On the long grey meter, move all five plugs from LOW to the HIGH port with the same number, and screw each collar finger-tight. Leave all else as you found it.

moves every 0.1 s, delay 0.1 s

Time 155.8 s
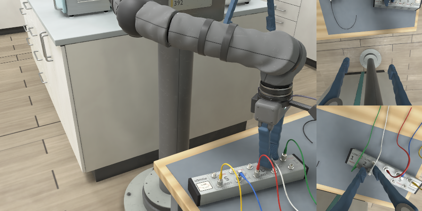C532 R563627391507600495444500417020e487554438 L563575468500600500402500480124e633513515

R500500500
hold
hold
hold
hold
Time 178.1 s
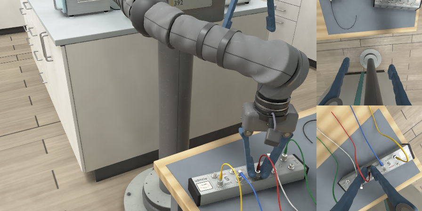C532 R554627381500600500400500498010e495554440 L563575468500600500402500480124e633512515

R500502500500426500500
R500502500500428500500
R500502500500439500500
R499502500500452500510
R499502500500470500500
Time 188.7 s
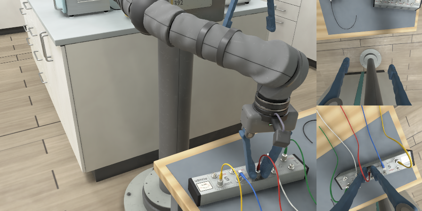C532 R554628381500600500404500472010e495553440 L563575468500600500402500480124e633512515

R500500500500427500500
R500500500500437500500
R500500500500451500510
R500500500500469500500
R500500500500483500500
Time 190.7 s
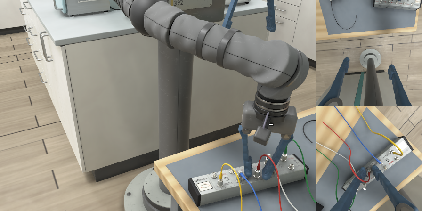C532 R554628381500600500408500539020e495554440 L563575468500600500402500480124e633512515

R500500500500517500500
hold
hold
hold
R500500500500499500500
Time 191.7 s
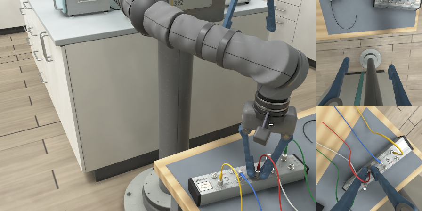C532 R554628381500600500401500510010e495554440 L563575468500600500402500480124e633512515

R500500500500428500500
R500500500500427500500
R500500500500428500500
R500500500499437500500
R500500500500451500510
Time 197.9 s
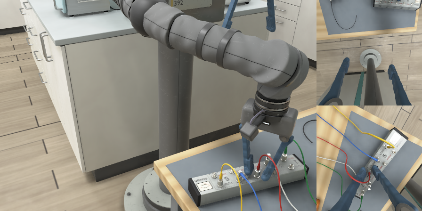C532 R554627381500600500414500551017e495554440 L563575468500600500402500480124e633512515

R500500500
R500500500500493500500
R500500500500476500500
R500500500500457500500
R500500500500441500500
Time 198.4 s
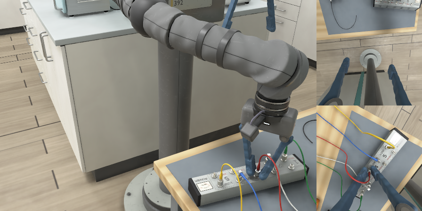C532 R554627381500600500409500541010e495554440 L563575468500600500402500480124e633512515

R500500500500433500500
R500500500500429500500
R500500500500428500500
R500500500500427500500
R500500500500432500500
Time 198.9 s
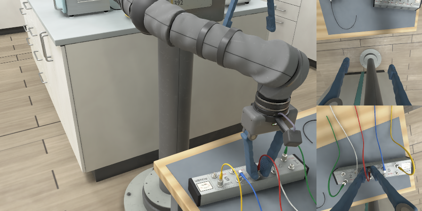C532 R554627381500600500411500454010e496553440 L563575468500600500402500480124e633512515

R499500500499443500500
R499500500500459500510
R499500500500476500500
hold
hold
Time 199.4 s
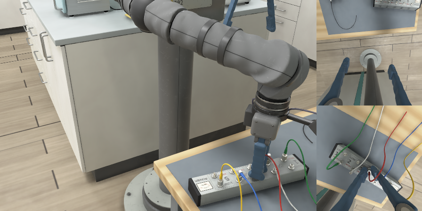C532 R554627381500600500455500411017e495552440 L563575468500600500402500480124e633512515

R500500500500506500500
R501500500500524500500
R500500500500543500500
R500500500500559500500
R500500500500568500500
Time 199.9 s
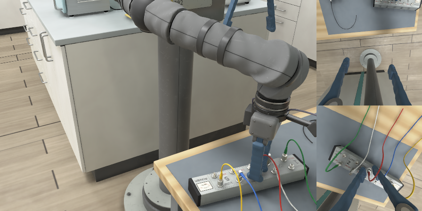C532 R554627381500600500442500419020e495552440 L563575468500600500402500480124e633512515

R500500500500571500500
R500500500500573500500
R500500500500573500500
R500500500500568500500
R500500500500556500500
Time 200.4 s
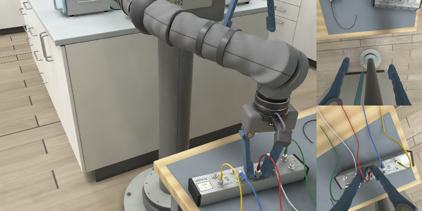C532 R554627381500600500400500499020e495553440 L563575468500600500402500480124e633512515

R500500500500541501480
R500500500500524500500e501505501
hold
hold
hold
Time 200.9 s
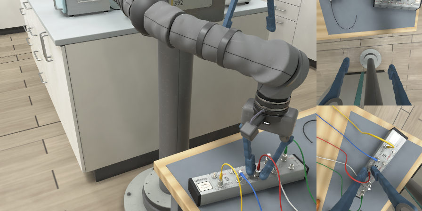C532 R554627381500600500414500551011e495554440 L563575468500600500402500480124e633512515

hold
R500500500500493500500
R500500500500476500500
R500500500500457500500
R500500500500441500500
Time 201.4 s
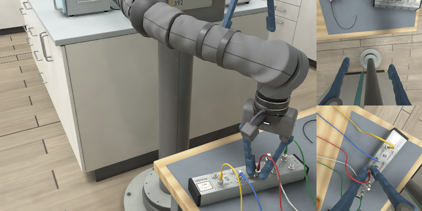C532 R554627381500600500409500541010e495554440 L563575468500600500402500480124e633512515

R500500500500433500500
R500500500500429500500
R500500500500427500500
R500500500500427500500
R500500500500432500500
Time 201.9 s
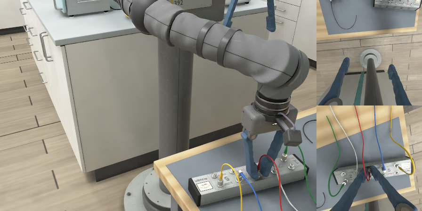C532 R554627381500600500411500453010e495552440 L563575468500600500402500480124e633512515

R499500500500444500500
R499500500500459500510
R499500500500476500500
hold
hold
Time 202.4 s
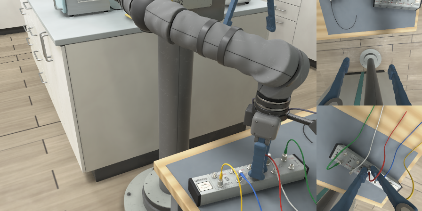C532 R554627381500600500455500411010e495552440 L563575468500600500402500480124e633512515

hold
hold
R501500500500507500500
R501500500500524500500
R501500500500543500500
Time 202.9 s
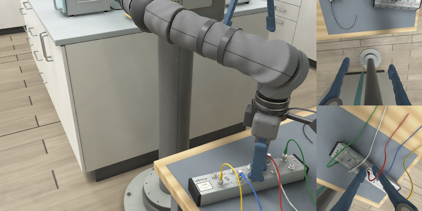C532 R554627381500600500452500412020e495552440 L563575468500600500402500480124e633512515

R500500500500559500500
R500500500500567500500
R500500500500571500500
R500500500500573500500
R500500500500573500500
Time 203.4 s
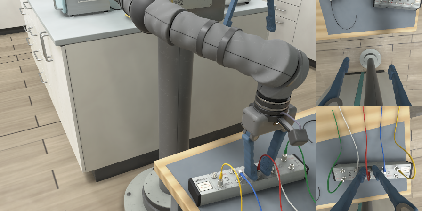C532 R554627381500600500405500470020e495552440 L563575468500600500402500480124e633512515

R500500500500569500500
R500501500500556500500
R499501500500541501480
hold
R500500500500511500500
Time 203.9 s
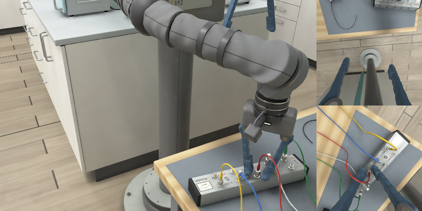C532 R554627381500600500412500547020e495553440 L563575468500600500402500480124e633512515

R500500500500504500500
hold
hold
R500500500500493500500
R500499500500476500500
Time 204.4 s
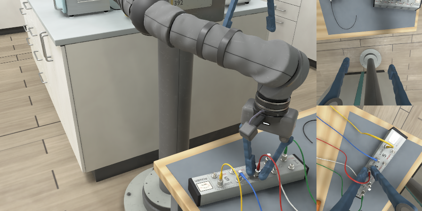C532 R554627381500600500415500552010e495554440 L563575468500600500402500480124e633512515

R500499500500457500500e499501500
R500499500500441500500
R500499500500433500500
R500499500500429500500
R500499500500427500500
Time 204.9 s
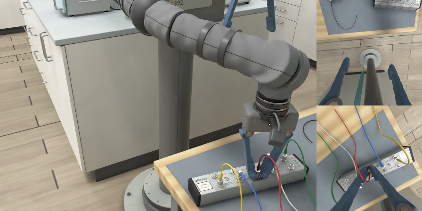C532 R554627381500600500400500491010e495554440 L563575468500600500402500480124e633512515

R500499500500427500500
R500499500500431500500
R499499500500444500500
R499499500500459500500
hold
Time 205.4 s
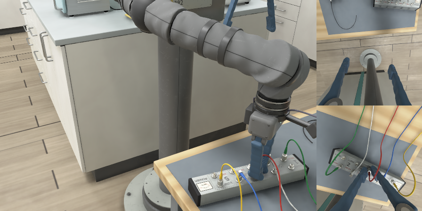C532 R554627381500600500449500414010e495552440 L563575468500600500402500480124e633512515

R499500500500489500500
hold
hold
hold
R499500500500500500510
hold
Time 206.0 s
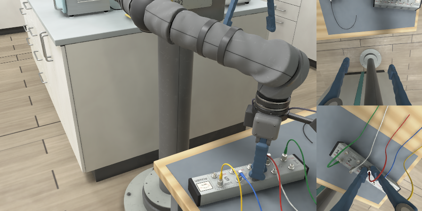C532 R554627381500600500458500409010e495552440 L563575468500600500402500480124e633512515

hold
hold
R500500500500502500500
R500500500500516500500
R500500500500534500500
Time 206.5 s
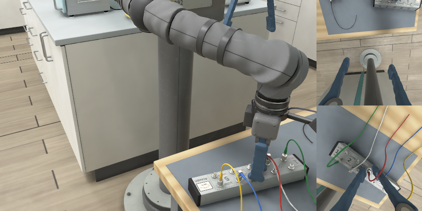C532 R554627381500600500456500410020e495552440 L563575468500600500402500480124e633512515

R500500500500552500500
R500500500500564500500
R500500500500570500500
R501500500500572500500
R500500500500573500500
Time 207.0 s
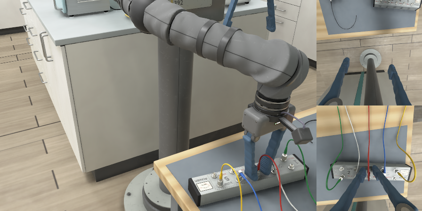C532 R554627381500600500405500470020e495553440 L563575468500600500402500480124e633512515

R500500500500572500500
R500500500500563500500
R500500500500549500480
R500500500500532500500
hold
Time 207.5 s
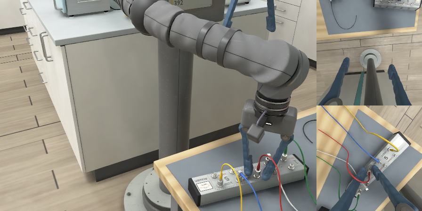C532 R554627381500600500412500547018e495553440 L563575468500600500402500480124e633512515

hold
R500500500
hold
R500500500500499500500
R500500500500485500500
R500500500500466500500
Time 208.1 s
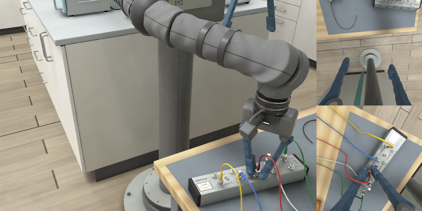C532 R554627381500600500415500552010e495554440 L563575468500600500402500480124e633512515

R500500500500447500500
R500500500500436500500
R500500500500431500500
R500500500500428500500
R500500500500427500500
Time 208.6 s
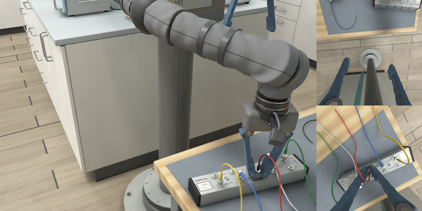C532 R554627381500600500400500491010e495552440 L563575468500600500402500480124e633512515

R500500500500427500500
R500500500500437500500
R500500500500451500510
R499500500500469500500
hold
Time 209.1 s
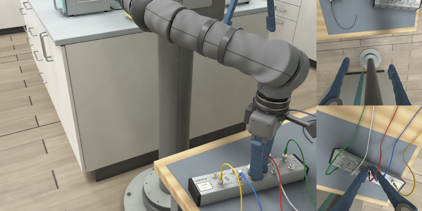C532 R554627381500600500445500416010e495551440 L563575468500600500402500480124e633512515

R499500500500493500500
hold
hold
R501500500500501500500
R501500500500515500500e500505500
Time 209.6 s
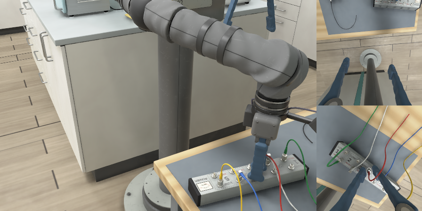C532 R554627381500600500458500409020e495551440 L563575468500600500402500480124e633512515

R500501500500534500500
R500501500500553500500
R499500500500564500500
R500500500500570500500
R500500500500572500500
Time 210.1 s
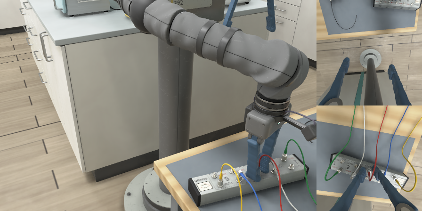C532 R554627381500600500423500436020e495553440 L563575468500600500402500480124e633512515

R500500500500573500500
R500500500500572500500
R500500500500563500500
R500500500500549500480
R500500500500532500500
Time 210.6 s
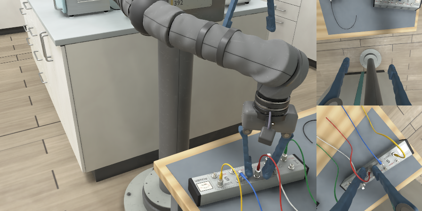C532 R554627381500600500404500526020e495554440 L563575468500600500402500480124e633512515

hold
hold
hold
hold
R500500500500499500500
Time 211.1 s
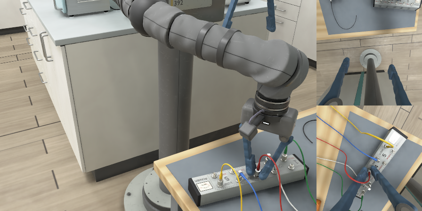C532 R554627381500600500415500552010e495554440 L563575468500600500402500480124e633512515

R500500500500485500500
R500500500500466500500
R500500500500448500500
R500500500500436500500
R500500500500430500500
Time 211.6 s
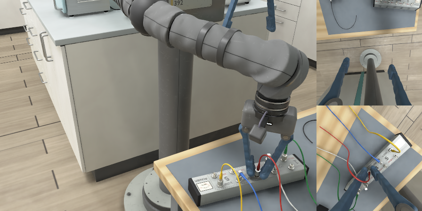C532 R554627381500600500404500527010e495554440 L563575468500600500402500480124e633512515

R500500500500428500500
R500500500500427500500
R500500500500428500500
R500500500500437500500
R500500500500451500510
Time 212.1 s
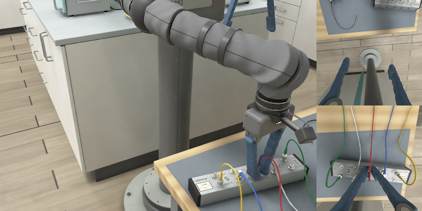C532 R554627381500600500428500430010e495552440 L563575468500600500402500480124e633512515

R500500500500468500500
hold
hold
R500500500500499500500
R500500500500515500500
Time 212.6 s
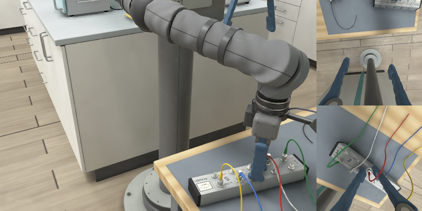C532 R554627381500600500458500409020e496551440 L563575468500600500402500480124e633512515

R500500500500534500500
R500500500500553500500
R500500500500564500500
R500500500500570500500
R500500500500572500500e498507500
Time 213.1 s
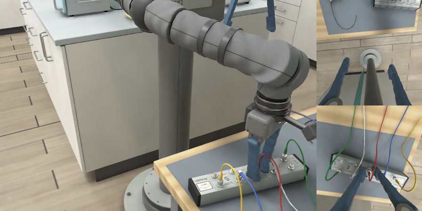C532 R554627381500600500417500444020e495552440 L563575468500600500402500480124e633512515

R500500500500573500500
R500500500500572500500
R499501500500563500500
R500500500500549500480
R500500500500531500500
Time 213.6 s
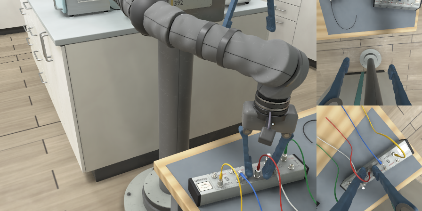C532 R554627381500600500404500527020e495554440 L563575468500600500402500480124e633512515

hold
R500500500500507501500
hold
R500500500
R500500500500500500500
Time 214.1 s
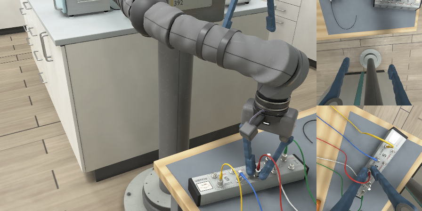C532 R554627381500600500415500552010e495554440 L563575468500600500402500480124e633512515

hold
hold
R500500500500481500500
R500500500500462500500
R500500500500443500500
R500500500500434500500
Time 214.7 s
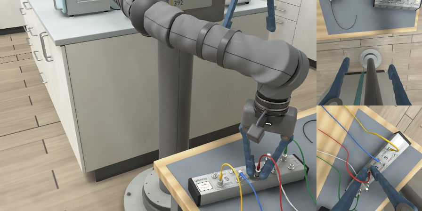C532 R554627381500600500403500524010e495554440 L563575468500600500402500480124e633512515

R500500500500429500500
R499500500500428500500
R499500500500427500500
R499500500500429500500
R500500500500440500500
